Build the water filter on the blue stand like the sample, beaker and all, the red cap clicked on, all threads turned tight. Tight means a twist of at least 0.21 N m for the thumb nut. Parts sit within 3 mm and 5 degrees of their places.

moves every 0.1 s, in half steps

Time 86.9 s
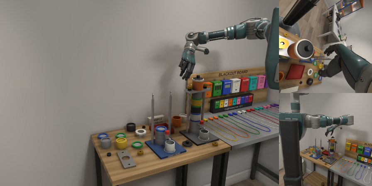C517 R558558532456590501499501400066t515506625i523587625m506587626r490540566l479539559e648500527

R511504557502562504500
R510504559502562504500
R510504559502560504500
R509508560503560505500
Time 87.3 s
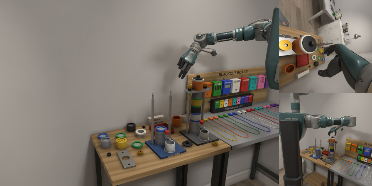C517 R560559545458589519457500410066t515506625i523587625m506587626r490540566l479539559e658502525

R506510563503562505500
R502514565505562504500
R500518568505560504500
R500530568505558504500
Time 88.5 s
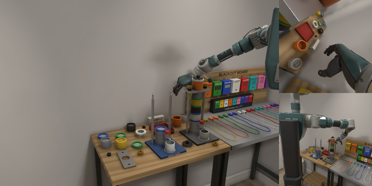C517 R566597576480586546407498463066t515506625i523587625m506587626r490540566l479539559e654510526

R517586501
R517580501
R516574500
R514566501
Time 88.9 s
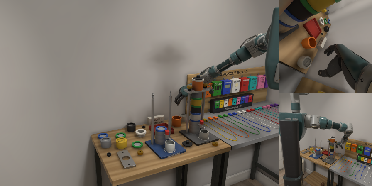C517 R569614577481586546407499463066t515506625i523587625m506587626r490540566l479539559e651520525

R512558501
R510552500
R510546500
R507540498
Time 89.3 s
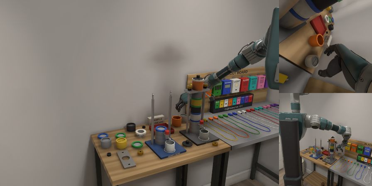C517 R571625578481586546407499463066t515506625i523587625m506587626r490540566l479539559e648529524

R504534498
R501524498
R501512498
hold
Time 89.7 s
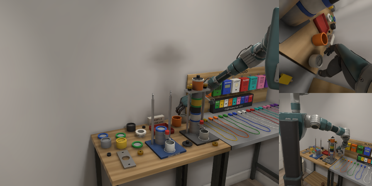C517 R572629579481586546407499463066t515506625i523587625m506587626r490540566l479539559e646533523

hold
hold
R499514494
R499532494
R499540494
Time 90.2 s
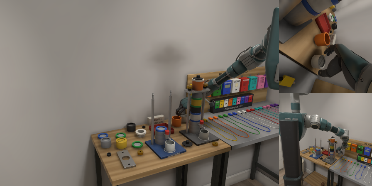C517 R571634578481586546407499463066t515506625i523587625m506587626r490540566l479539559e644536522

R500532497
R501520496
hold
hold
hold
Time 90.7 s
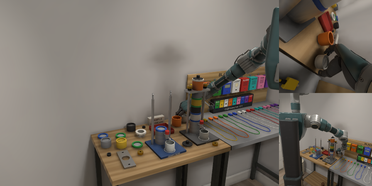C517 R571637578481586546407499463066t515506625i523587625m506587626r490540566l479539559e641540520

Rt500504500i500495500m500495500
hold
Rt500504500i500495500m500495500
Rt500504500i500495500m500495500
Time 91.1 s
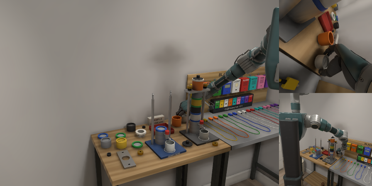C517 R571637578481586546407499463057t515510625i523582625m506582626r490540566l479539559e641540520

Rt500504500i500495500m500495500
Rt500504500i500495500m500495500
Rt500499500i501500500m500494500
Rt500504500i500498500m500498500
Rt501514498i500494499m500495498r500500498l500500498
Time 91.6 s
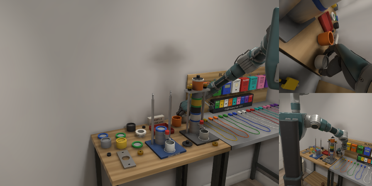C517 R571637578481586546407499463052t515511625i524578626m506577626r490540566l479539559e641540520

Rt501524496i499490498m500492497r500500497
R501492498t501524496i499489498m500490497l501500497
R501484496t501524496i499487498m500487497r500500497
R500472497r500500497l501501498
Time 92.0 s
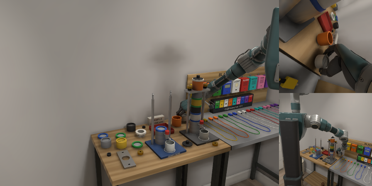C517 R571636578481586547407499464049t515513624i524578625m506577625r490540562l479539556e642539521

R498466496l500500498
R495458496r500500497l500500498
R497450495
R494440495r500501497l500501498
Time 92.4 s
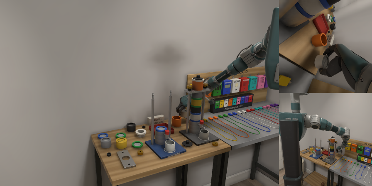C517 R571627578481586547407499463049t515513624i525577625m507577625r490540559l479540554e646533523

R495436493
R493430492
R492424494r499501498l500501498
R489418494
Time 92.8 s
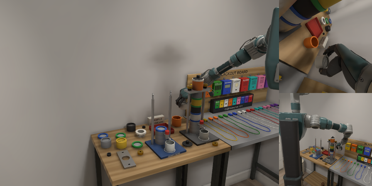C517 R569613577480586547407499463049t515513624i525577625m507577625r490541557l478541552e650523525

R489412494
R488404493t502524496r500502499
R489396491
R486388489
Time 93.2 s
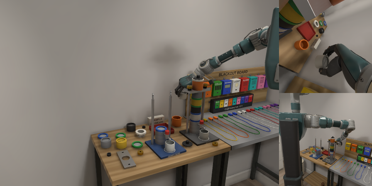C517 R567594576480586547407498463049t515513624i525577625m507577625r490543556l478541551e655511525

R485382490
R483384492
R486392492
R482408481
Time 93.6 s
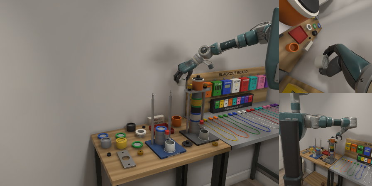C517 R564572575479586546407498463049t516513624i525577625m507577625r490543556l478541551e661504524

R474422465
R460436441
R447446415500498500500
R438458395e482478504
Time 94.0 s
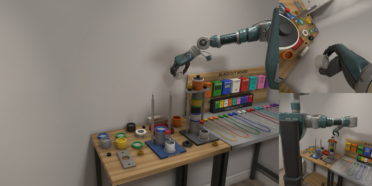C517 R555560562479586546408498461049t516513624i525577625m507577625r490543556l478541551e662502523

R434468387500496500500e473474509
R433474384e460478512
R435482382500496500500e452482513
R433484381500496500500e443480514
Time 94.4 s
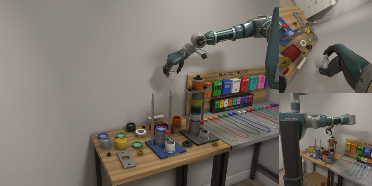C517 R542556539478586545409498459049t516513624i525577625m507577625r490543556l478541551e655497526

R433488381500494500500e433484514
R440492389499494502500e435502512
R450496405499492502500e449532510
R459500419499490502500e457562509
